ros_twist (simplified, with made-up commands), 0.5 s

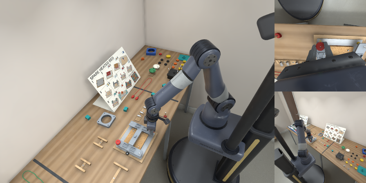R 357 258 879, 1 0 -100, -33 94 -1, 28. Base. Camera 110 768 1753, 39 -60 -70, -87 -49 -6

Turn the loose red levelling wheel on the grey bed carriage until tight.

twist: {linear: {x: 0.000, y: -0.001, z: 0.000}, angular: {x: 0.01, y: 0.01, z: -2.08}}
gripper: {position: 0.000}
cmd_vel: {linear: {x: 0.000, y: 0.000}, angular: {z: 0.000}}
